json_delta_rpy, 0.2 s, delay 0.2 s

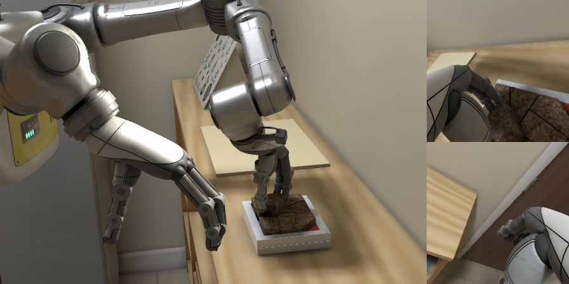R 473 -482 1089, 0 0 -100, 100 0 0, 104, tips 9 -10 133, 25 112 135, 7 113 135, -11 113 131. L 568 30 923, 0 1 -100, -37 -93 0, 59, tips 12 -12 134, 26 -87 136, 7 -87 136, -11 -47 60. Base. Camera 654 -1204 1427, -15 94 -30, 99 14 -6

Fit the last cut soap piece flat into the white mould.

{"left": {"position": {"x": 0.0, "y": -0.2, "z": -1.7}, "grip": 0.42}}
